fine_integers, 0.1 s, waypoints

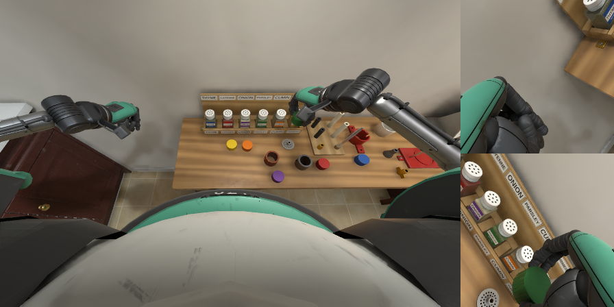R 404 -227 1030, 5 -16 -98, 94 35 -1, 40, tips 14 18 124, 24 71 125, 6 74 125, -10 43 56, -22 42 51. L 395 337 980, 7 18 -98, -94 34 -1, 0, tips 21 -44 80, 17 -47 124, 6 -43 74, -10 -40 66, -22 -39 60. Base. Head 0 63. Camera 68 4 1433, 44 0 -90, 0 -100 0
40402,-22737,102995,17036,24669,-1578,3999,1402,1754,12431,2416,7141,12541,628,7366,12531,-1017,4321,5566,-2195,4173,5052,39519,33732,98023,-17135,24361,1548,0,2085,-4381,8030,1734,-4687,12422,619,-4327,7434,-1025,-3999,6633,-2207,-3863,5995,0,0,0,-16,11000

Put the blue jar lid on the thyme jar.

40407,-23050,102915,17048,24685,-1538,2558,1543,3819,12020,2276,6160,12343,608,6366,12232,-1030,4348,5553,-2124,4090,5101,39510,33481,98140,-17145,24368,1524,0,2187,-4478,8060,1692,-4831,12499,617,-4327,7426,-982,-3999,6644,-2168,-3889,6010,1,-1901,17,-42,10876
